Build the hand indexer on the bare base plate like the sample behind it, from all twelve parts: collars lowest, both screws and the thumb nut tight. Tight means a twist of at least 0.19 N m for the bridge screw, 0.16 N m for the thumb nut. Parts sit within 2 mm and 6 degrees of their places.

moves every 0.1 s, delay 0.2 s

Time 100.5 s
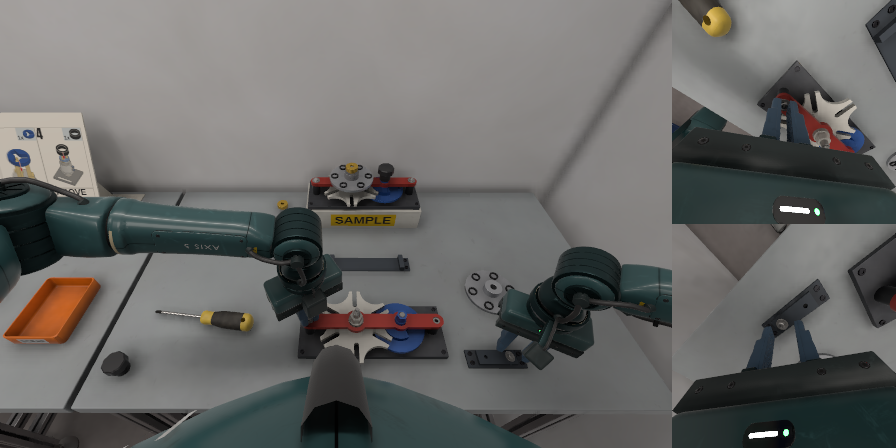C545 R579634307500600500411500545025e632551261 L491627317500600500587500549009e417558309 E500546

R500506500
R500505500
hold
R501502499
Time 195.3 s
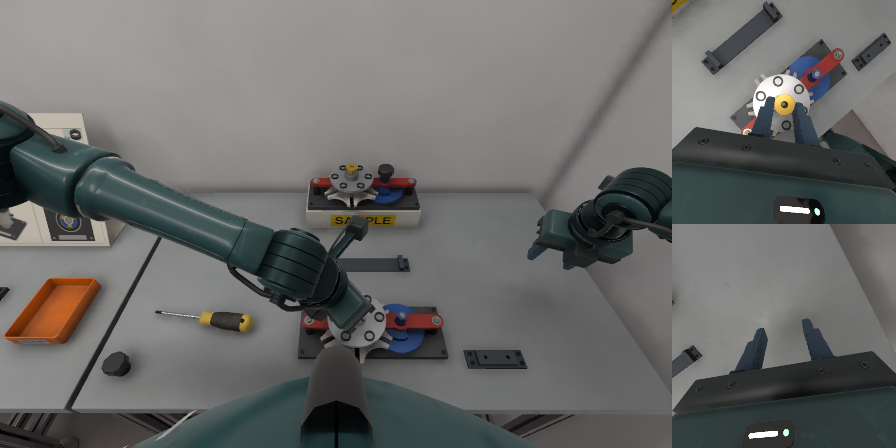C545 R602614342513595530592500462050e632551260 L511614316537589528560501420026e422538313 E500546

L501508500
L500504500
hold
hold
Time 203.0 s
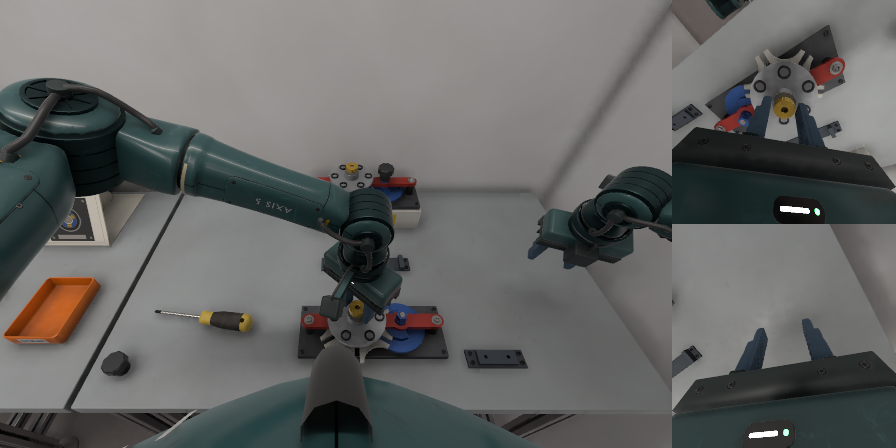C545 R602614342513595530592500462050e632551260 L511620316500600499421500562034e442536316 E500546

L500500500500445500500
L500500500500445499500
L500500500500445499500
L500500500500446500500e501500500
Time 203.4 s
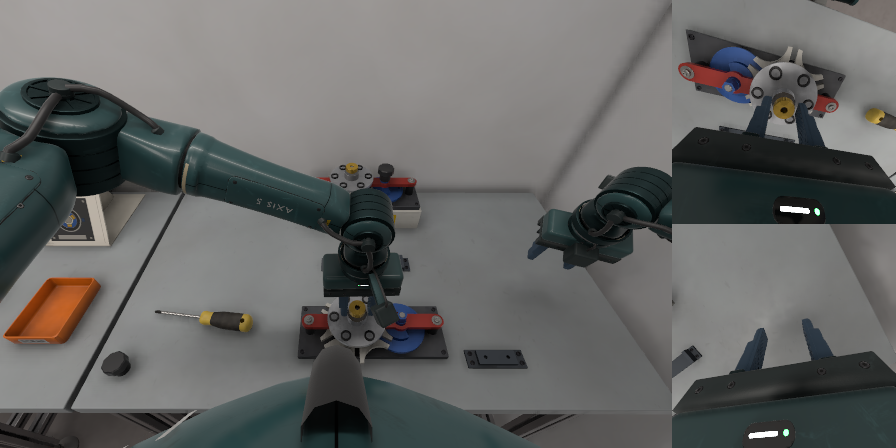C545 R602614342513594530592500462050e632551260 L512620316499600499401499489034e442537316 E500546

L500500500500446500500
L500500500500445500500
L500500500500445500500
L500500500500445500500e501498500
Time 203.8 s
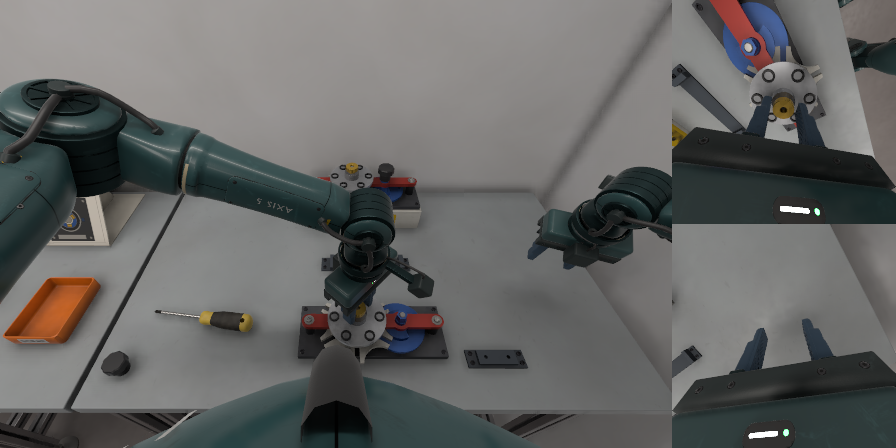C545 R602614342513595530592500462050e632551260 L512620316499600499438499422034e442537316 E500546

L500500500500446500500
L500500500500446500500
L500501500500445500500
L500500500501445500500
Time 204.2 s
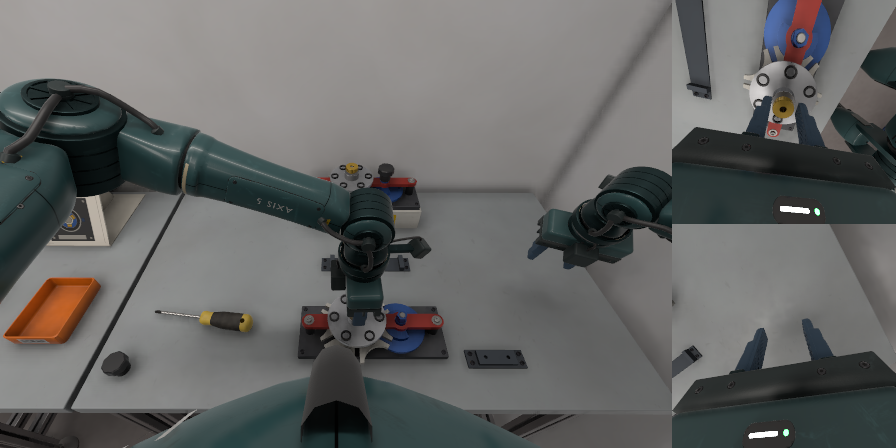C545 R602614342513594530592500462050e632551260 L512620316499600499511499401034e442537316 E500546

L500500500501445500500e501499500
L500500500500445500500
L500500500500445499500
L500500500500446499500
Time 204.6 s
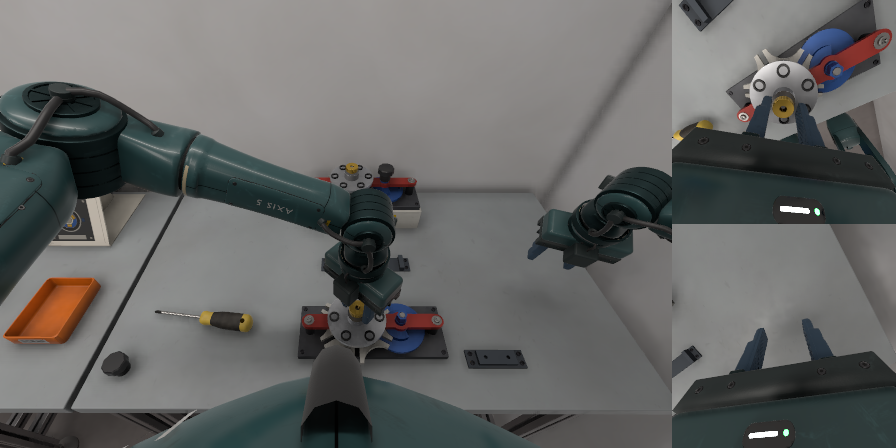C545 R602614342513595530592500462050e632551260 L512620316499600500578500437034e442537316 E500546

L500500500500446500500e502499500
L500500500500445500500
L500500500500445500500
L500500500500453500500
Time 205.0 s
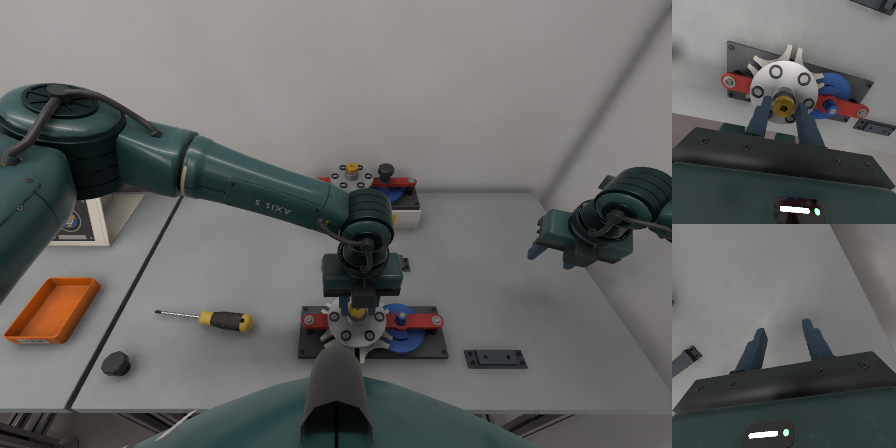C545 R602614342513595530592500462050e632551260 L512620316500600499599500511034e442537316 E500546

L499500500500474500500
hold
L500501500500499500500
L500501500500500500465
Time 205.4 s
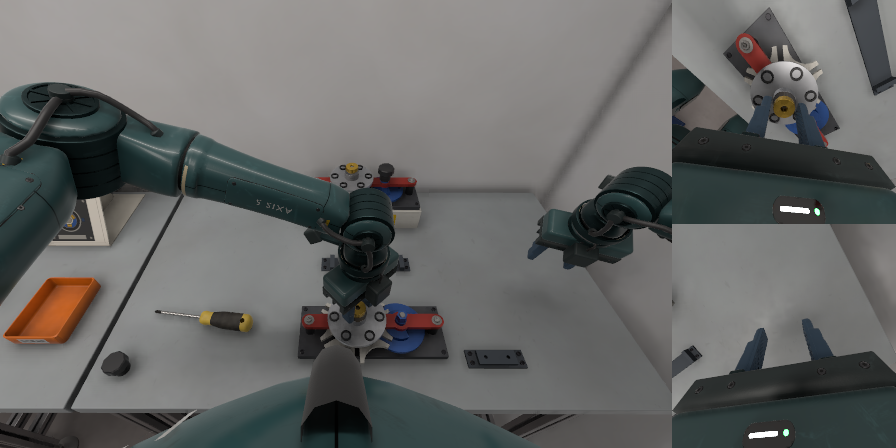C545 R602614342513595530592500462050e632551260 L512620316500600499575501566034e442537316 E500546

hold
hold
hold
L500500500500502500500
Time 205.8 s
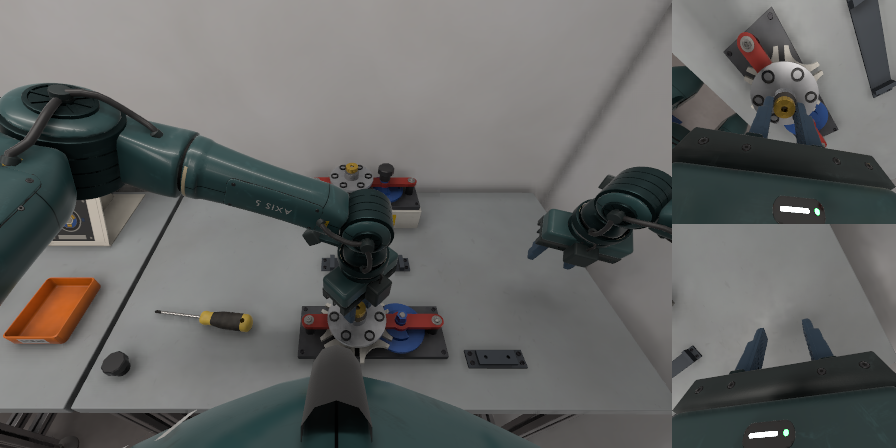C545 R602614342513595530592500462050e632551260 L512620316500600500574500567027e442537316 E500546

L500500500500518500500
L500500500500538500500
L500500500500551500500
L500500500500554501500e503497500
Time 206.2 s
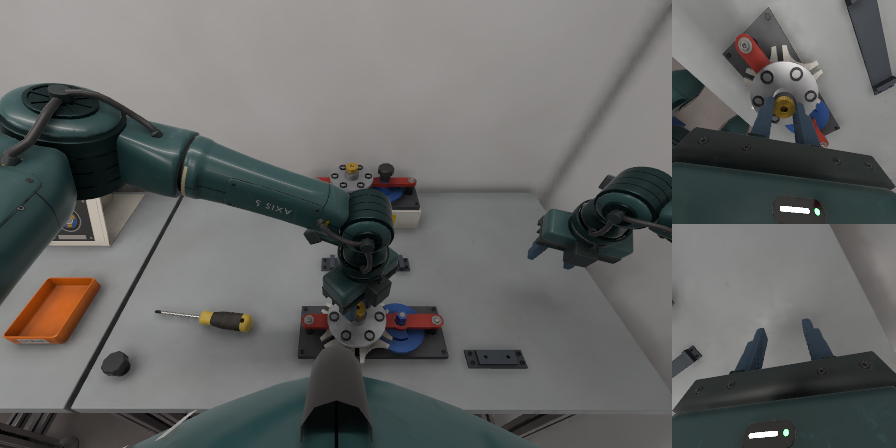C545 R602614342513595530592500462050e632551260 L512620316500600500580500560027e442537316 E500546

L500500500500554501500
L500500500500555500500
L500500500500555500500
L500500500500555500500
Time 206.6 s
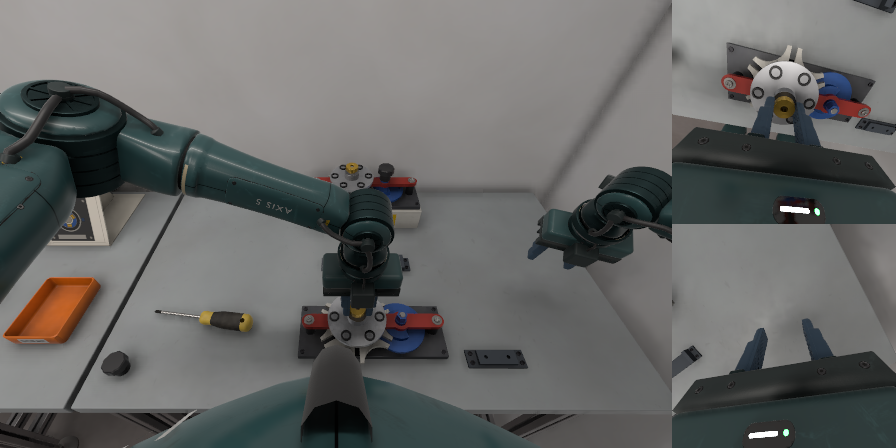C545 R602614342513595530592500462050e632551260 L512620316500600499599500489027e442537316 E500546

L501500500500555500500
L501500500500554500500
L501500500500554500500
L501500499500555500500e503497500
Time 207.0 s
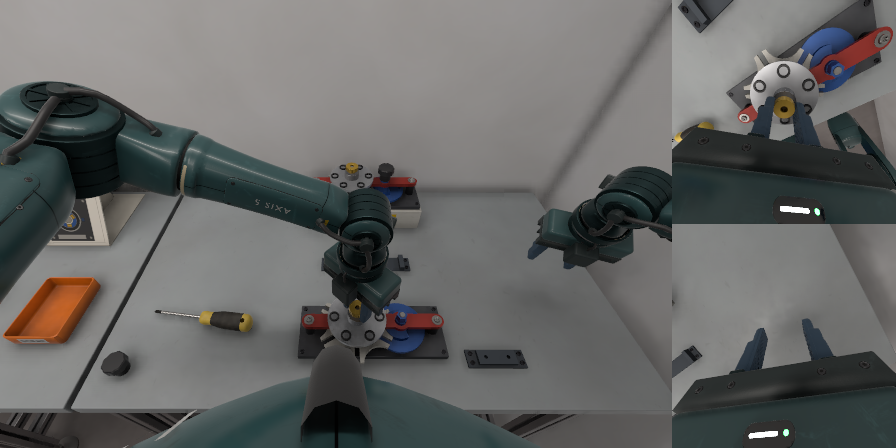C545 R602614342513595530592500462050e632551260 L511620316500600499563499422027e442537316 E500546

L501500499500555500500
L501500499500555500500
L501500499500555500500
L501500499500555500500
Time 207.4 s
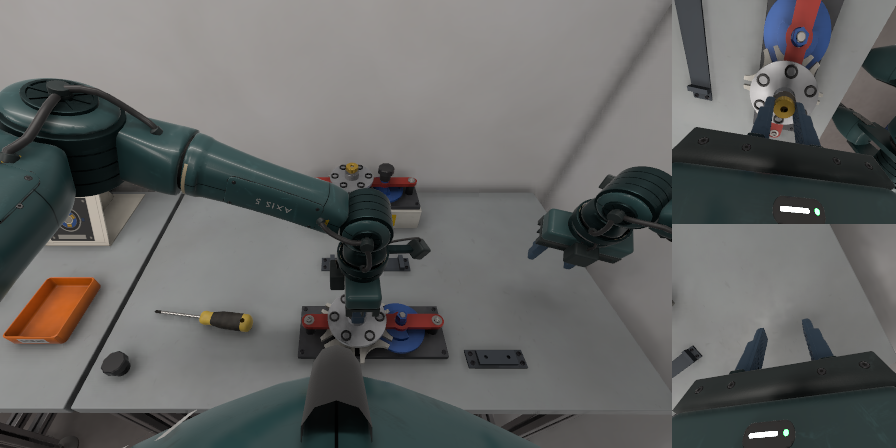C545 R602614342513595530592500462050e632551260 L511620316500600499490499401027e442536316 E500546

L501500499500555500500
L501500499500555500500
L501500499500554500500
L501500499500554500500
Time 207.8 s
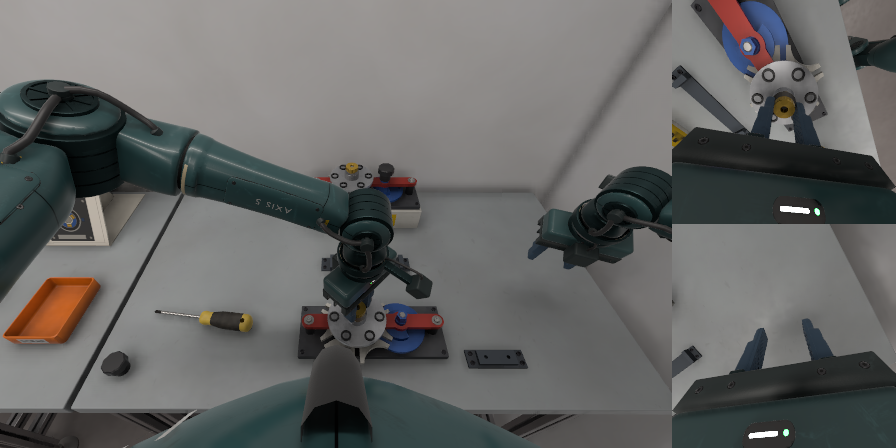C545 R602614342513595530592500462050e632551260 L511620316500600499422499437027e442537316 E500546

L501500498500555500500
L500500498500555501500e502497500
L500500498500555501500
L500500499500555501500
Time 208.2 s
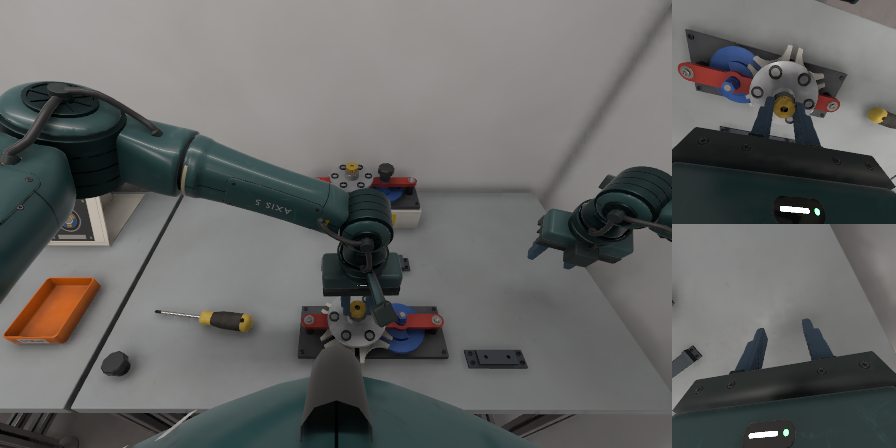C545 R602614342513595530592500462050e632551260 L512620316500600500400500509027e442537316 E500546

L500500499500555501500
L500500499500553501500
L500500499500537501500
L500500499500516500500
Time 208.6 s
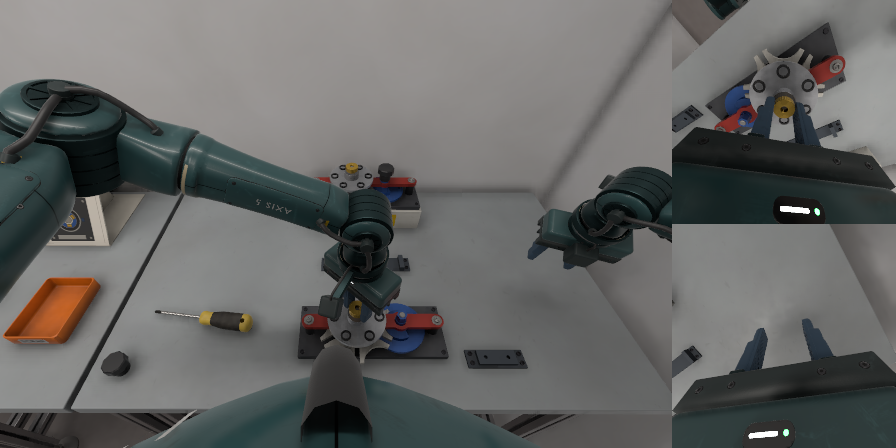C545 R602614342513595530592500462050e632551260 L512620316500600500436500577027e442537316 E500546

L500500499500504500500
hold
hold
L500500499500499500510
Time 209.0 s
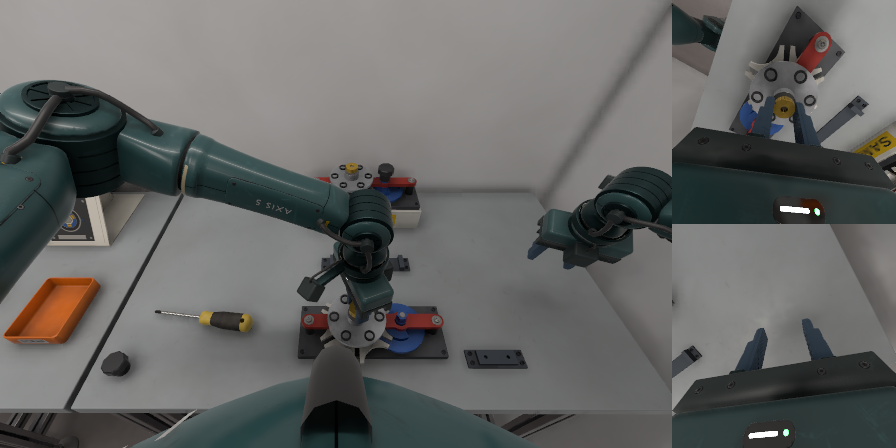C545 R602614342513595530592500462050e632551260 L512620316500600500465500594027e442537316 E500546

L500500499500499500508
hold
L500500500500500500500
L500500500500499500500
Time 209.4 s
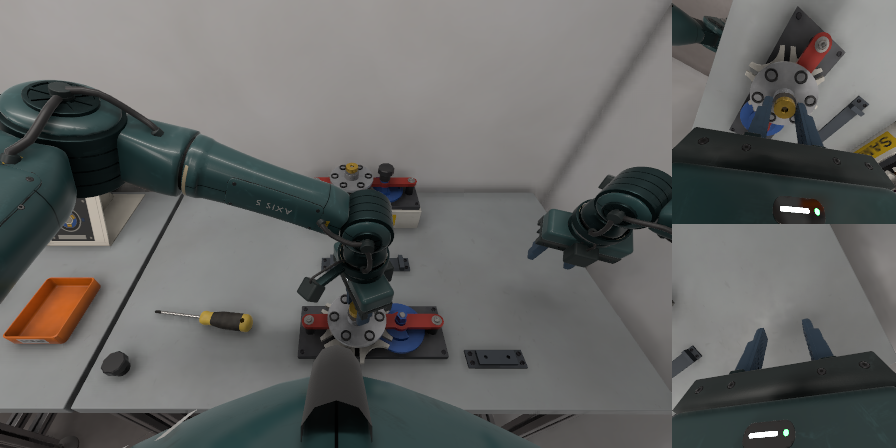C545 R602614342513595530592500462050e632551260 L512620316500600499465500594035e442537316 E500546

L500500500500483500500
L500500500500462500500e501498500
L500500500500448500500
L500500501500446500500
